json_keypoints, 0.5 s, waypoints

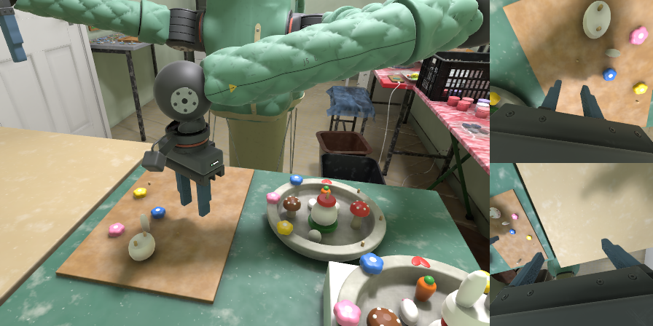R 755 -302 296, 0 0 -100, 0 -100 0, 110. L 783 78 58, 0 0 -100, -42 -91 0, 38. Camera 1185 274 406, -83 -21 -51, -25 97 1
{"right": {"points": [754.8, -302.3, 415.9, 754.5, -237.4, 295.8, 754.5, -367.4, 295.9]}, "left": {"points": [782.5, 78.0, 178.2, 770.7, 52.1, 58.1, 794.6, 104.5, 58.3]}}

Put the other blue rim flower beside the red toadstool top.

{"right": {"points": [754.6, -302.7, 415.7, 754.5, -237.8, 295.6, 754.5, -367.8, 295.8]}, "left": {"points": [780.5, -5.6, 165.7, 767.9, -31.1, 45.6, 793.2, 20.7, 45.8]}}
